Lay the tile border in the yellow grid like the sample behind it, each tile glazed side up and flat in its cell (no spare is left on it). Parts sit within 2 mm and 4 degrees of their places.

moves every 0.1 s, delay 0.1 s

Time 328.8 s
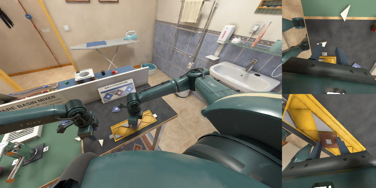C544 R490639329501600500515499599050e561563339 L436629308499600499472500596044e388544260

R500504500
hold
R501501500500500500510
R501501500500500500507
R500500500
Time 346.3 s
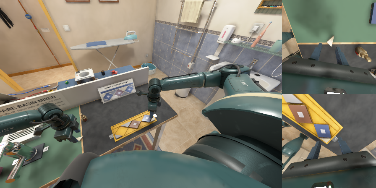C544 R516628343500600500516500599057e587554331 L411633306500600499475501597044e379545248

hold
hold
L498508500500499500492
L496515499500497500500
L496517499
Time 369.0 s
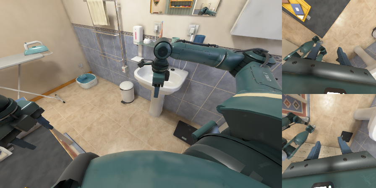C544 R519586345500600500517500599057e591541329 L412587287500600500515500599057e372524224

B537468554
B539467556
B541467557
B541466558
L499500500 B542465560
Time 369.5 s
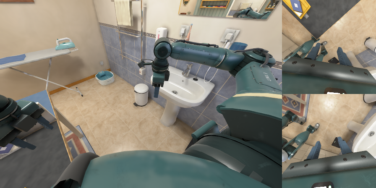C544 R519586345500600500517500599057e591541329 L412587287500600500515500599057e372524224

B543464562
B544464562
B544464563
B544464564
B545463564
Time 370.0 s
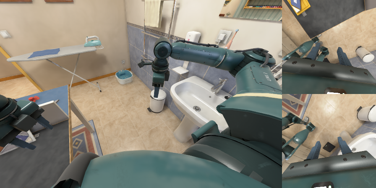C544 R519586345500600500517500599057e591541329 L412587287500600500515500599057e372524224

B545463564
B545463564
B545463564
B545463564
B544464563
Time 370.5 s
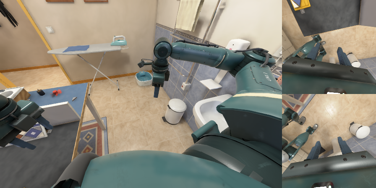C544 R519586345500600500517500599057e591541329 L412587287500600500515500599057e372524224

B543464562
B543464561
B542465560
B541466559
B541467558
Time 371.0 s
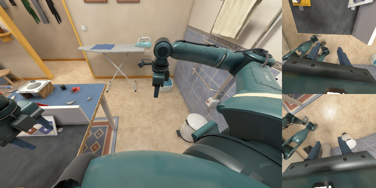C544 R519586345500600500517500599057e591541329 L412587287500600500515500599057e372524224

B539467556
B537468554
B536470552
B535471550
B534472548
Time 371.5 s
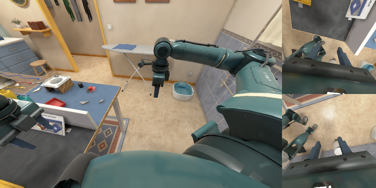C544 R519586345500600500517500599057e591541329 L412587287500600500515500599057e372524224

B532473546
B529475543
B527476540
B526477537
B524479535
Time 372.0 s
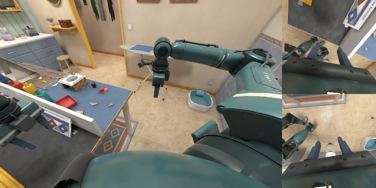C544 R519586345500600500517500599057e591541329 L412587287500600500515500599057e372524224

B522481532
B519483528
B517485525
B515487522
B513489519
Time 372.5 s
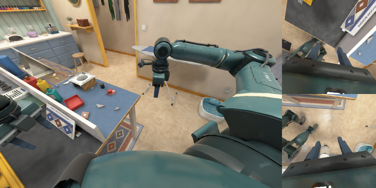C544 R519586345500600500517500599057e591541329 L412587287500600500515500599057e372524224

B510491516
B508493512
B506494508
B504496505
hold
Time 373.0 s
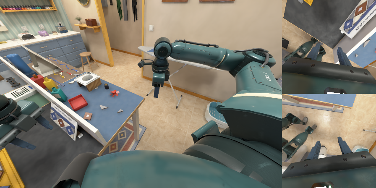C544 R519586345500600500517500599057e591541329 L412587287500600500515500599057e372524224

hold
hold
B501498502
B503494508
B506489515
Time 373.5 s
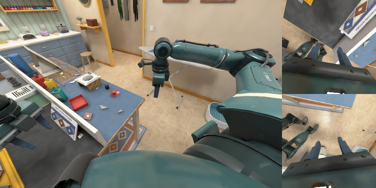C544 R519586345500600500517500599057e592541329 L412587287500600500515500599057e373524225

B508484523
B511479529
B513474535
B515471540
B516469544
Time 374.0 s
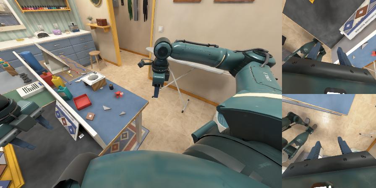C544 R519586345500600500517500599057e592541329 L412587287500600500515500599057e373524224

B517467546
B518466548
B519465549
B518466548
B517467546
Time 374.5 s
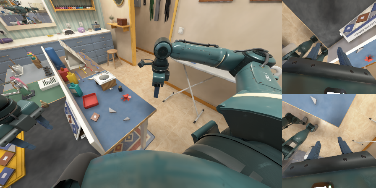C544 R519586345500600500517500599057e591541329 L412587287500600500515500599057e372524224

B516470543
B515473538
B512476533
B510480527
B507485521
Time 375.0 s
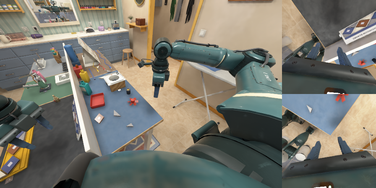C544 R519586345500600500517500599057e591541329 L412587287500600500515500599057e372524224

B505491513
B502496506
hold
hold
hold
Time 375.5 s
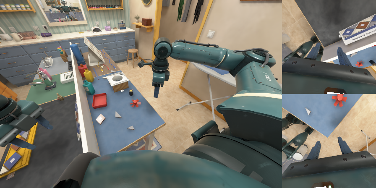C544 R519586345500600500517500599057e591541329 L412587287500600500515500599057e372524224

hold
L510500512500490500500
L520500525500478500500
L528500535500470500500
L532500540500465500497
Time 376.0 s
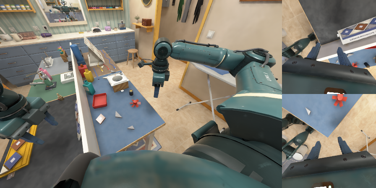C544 R519586345500600500517500599057e591541329 L416587293500600500499500600057e375523232

L534501542500463500500e527490549
L534501543500462500500
L533501543501462501500
L533503542501462500500
L533509541501462500500
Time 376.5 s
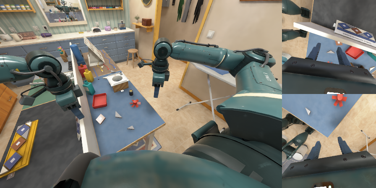C544 R519586345500600500517500599057e591541329 L434587316499600499435500576054e390519258

L532516540500463500500
L529525537500463500500
L525533533501462501500
L520541527501462501500
L516547521501462500500
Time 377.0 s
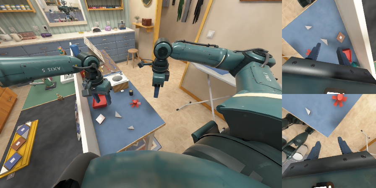C544 R519586345500600500517500599057e591541329 L451598337500600499401500514054e411526277

L511550515501463500500
L507551510500464500500e521527510
L504546506500467500500e517524507
L502539504501473501500e513522504
L500530502501479501500e507519501
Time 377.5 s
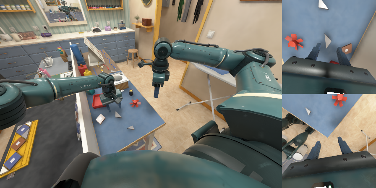C544 R519586345500600500517500599057e591541329 L457624345500600499415500448054e424541284

L500521500500485500500e505515501
L499511500500492500500
hold
hold
hold
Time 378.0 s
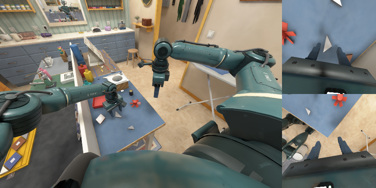C544 R519586345500600500517500599057e591541329 L457634345500600499430499429054e427548285

hold
L498508501500500500493
L497515503
L498517502500500500493
L498515502500499500494
L499512501
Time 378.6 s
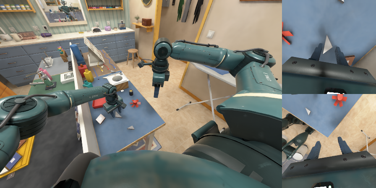C544 R519586345500600500517500599057e591541329 L456639346500600499430499429042e428552285

L500508500
L500504500
hold
hold
hold
L500500500500500500493
